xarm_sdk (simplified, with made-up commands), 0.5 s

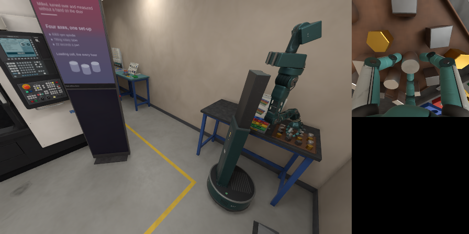R 409 145 36, 0 0 -100, -94 35 0, 47, tips 0 -31 152, 28 16 152, -28 16 152. Base. Camera -509 -1096 775, -17 85 -50, 97 22 4
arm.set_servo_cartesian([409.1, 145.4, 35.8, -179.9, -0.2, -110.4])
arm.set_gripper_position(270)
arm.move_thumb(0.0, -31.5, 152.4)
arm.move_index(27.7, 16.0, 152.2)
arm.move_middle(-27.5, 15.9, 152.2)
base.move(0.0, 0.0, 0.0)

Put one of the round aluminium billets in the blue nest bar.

arm.set_servo_cartesian([409.2, 145.4, 35.9, -179.9, -0.2, -110.4])
arm.set_gripper_position(113)
arm.move_thumb(0.0, -13.9, 146.6)
arm.move_index(7.3, 4.5, 144.3)
arm.move_middle(-7.6, 4.1, 144.2)
base.move(0.2, 0.0, 0.0)
